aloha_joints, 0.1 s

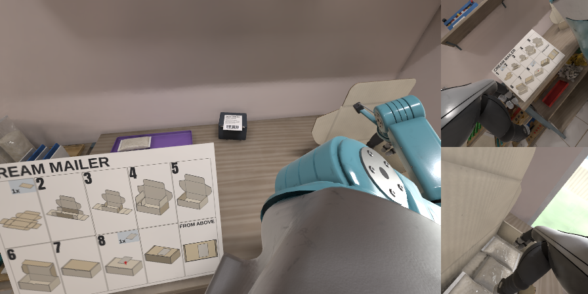R joints -48 15 96 114 30 -94 77, -87 -694 102, 12 -18 -98, -77 -64 2, 86, tips 15 -4 124, 21 96 127, 4 97 125. L joints 42 68 0 133 106 -82 -9, 379 242 235, 6 -12 -99, -46 88 -14, 49, tips 15 -15 124, 21 -79 125, 4 -79 126. Torso joints 232. Base. Head -62 40. Camera 140 -75 496, 36 -68 -64, -88 -47 0
[0.725, 1.191, -0.005, 2.315, 1.843, -1.425, -0.154, 0.51, 0.015, -0.015, 0.124, 0.021, -0.079, 0.125, 0.004, -0.079, 0.126, -0.834, 0.261, 1.672, 1.985, 0.521, -1.645, 1.347, 0.89, 0.015, -0.004, 0.124, 0.021, 0.096, 0.127, 0.004, 0.097, 0.125, 0.232, 0.000, 0.000, 0.000, -1.082, 0.699]

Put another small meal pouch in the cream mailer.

[0.725, 1.191, -0.006, 2.315, 1.843, -1.425, -0.154, 0.51, 0.015, -0.015, 0.124, 0.021, -0.079, 0.125, 0.004, -0.079, 0.126, -0.809, 0.224, 1.750, 2.070, 0.659, -1.657, 1.301, 0.81, 0.015, 0.001, 0.124, 0.021, 0.092, 0.126, 0.004, 0.093, 0.125, 0.232, 0.000, 0.000, 0.000, -1.081, 0.699]
